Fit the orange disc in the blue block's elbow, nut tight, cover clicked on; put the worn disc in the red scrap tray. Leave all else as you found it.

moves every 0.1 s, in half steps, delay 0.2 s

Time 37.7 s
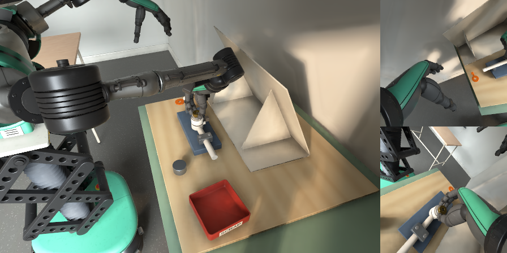C542 R499608387499600500444500583020t515531624i524565626m506567626r490543556l478542551e451546320 L464567442500600500411500454096t515512623i521394624m504394625r487393622l472396602e389541494

R496498501500600500500t500495500i499505500m500504500r500499502l500499501
R497498503502598499500t500495500i499504499m500503499r501497503l501498505
R497498503502590499500i500502499m500501499r500498506l500499504
R497498503500584500500m500498500r500499504l500499503
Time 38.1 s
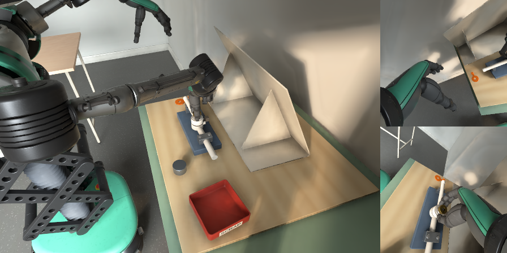C542 R499609386500600499501501600027t515527624i524568626m507571626r490542556l478541551e443546306 L464567442500600500411500454096t515512623i521394624m504394625r487393622l472396602e389541494

R497498503500580500500m500498500l500499504
R497498503497580499500r500500502l501499504
R499500503497580499500r500500502e504470516
R501500502497584499500r500500502e514484521
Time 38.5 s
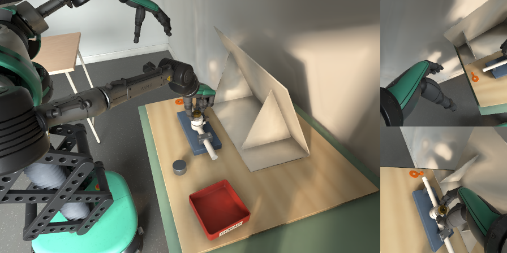C542 R498608387499600500560500580031t515524624i524570625m507571625r490540562l478539556e437543300 L464567442500600500411500454096t515512623i521394624m504394625r487393622l472396602e389541494

R502500499498596501500r500500502l500500501
R502498499497606499500r500500502e535452572
R503498503497608499500
R501500504497608499500
